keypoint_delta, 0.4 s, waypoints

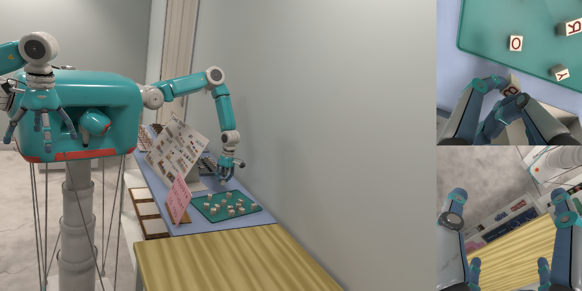R -388 317 763, 0 100 0, 81 0 58, 126, tips 0 -73 123, 72 0 123, 0 72 123, -72 0 123. L 129 679 1430, 0 100 0, 19 0 -98, 0, tips 0 -24 80, 13 0 123, 0 5 96, -13 0 124. Base. Camera 759, 5 34 94, 99 -15 0

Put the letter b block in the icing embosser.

R500500500 L478500595513500506488501489t500500505i486500492m500507489r515500492 B500500500
